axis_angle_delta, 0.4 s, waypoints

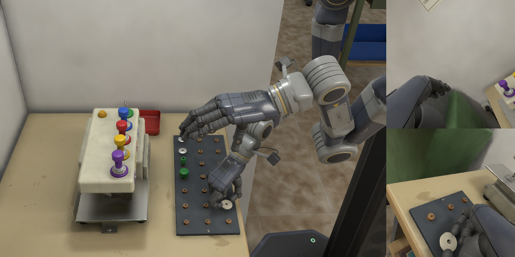R 378 48 774, -6 12 -99, 90 43 0, 14, tips 17 26 107, 18 66 107, 7 43 70, -10 40 62, -21 39 55. L 467 191 1138, 47 0 -88, -88 -1 -47, 96, tips 15 12 123, 21 -106 124, 4 -106 125, -13 -107 122, -28 -104 102. Base. Camera 610 819 1661, -13 -78 -62, -99 14 4

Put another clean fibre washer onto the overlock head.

right position: 0.0 0.0 0.4; gripper: 0.0; thumb: 0.0 0.3 -0.2; index: 0.1 -0.5 -0.2; middle: 0.0 0.0 -0.4; ring: 0.0 0.0 -0.4; little: 0.0 0.0 -0.3
left position: 0.0 0.0 0.0
base: 0.0 0.0 0.0
